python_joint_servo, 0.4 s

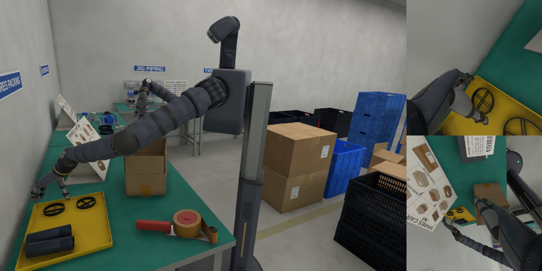R joints 54 21 -18 70 84 -104 145, 621 -112 359, 20 97 -10, -41 -1 -91, 30, tips 56 104 74, 27 144 97, 4 153 102, -18 145 98, -40 121 88. L joints 54 45 -73 59 44 -40 48, 662 414 64, 0 0 -100, -95 -30 0, 95, tips 15 9 124, 21 -102 126, 4 -102 126, -13 -102 122, -28 -101 104. Torso joints 816. Base. Camera -144 1045 625, 25 -92 -30, -96 -28 5
right.servo_j([0.940, 0.365, -0.320, 1.227, 1.469, -1.822, 2.537])
right.gripper.move(0.030)
right.move_thumb(0.056, 0.104, 0.074)
right.move_index(0.027, 0.144, 0.097)
right.move_middle(0.004, 0.153, 0.102)
right.move_ring(-0.018, 0.145, 0.098)
right.move_little(-0.040, 0.121, 0.088)
left.servo_j([0.939, 0.784, -1.276, 1.028, 0.767, -0.692, 0.846])
left.gripper.move(0.095)
left.move_thumb(0.015, 0.009, 0.124)
left.move_index(0.021, -0.102, 0.126)
left.move_middle(0.004, -0.102, 0.126)
left.move_ring(-0.013, -0.102, 0.122)
left.move_little(-0.028, -0.101, 0.104)
torso.move(0.816)
base.move(0.000, 0.000, 0.000)

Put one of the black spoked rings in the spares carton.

right.gripper.move(0.029)
right.move_index(0.028, 0.143, 0.097)
right.move_middle(0.004, 0.153, 0.103)
right.move_little(-0.040, 0.124, 0.084)
left.servo_j([0.893, 0.705, -1.273, 0.880, 0.760, -0.593, 0.818])
left.move_thumb(0.015, 0.008, 0.125)
left.move_little(-0.028, -0.101, 0.105)
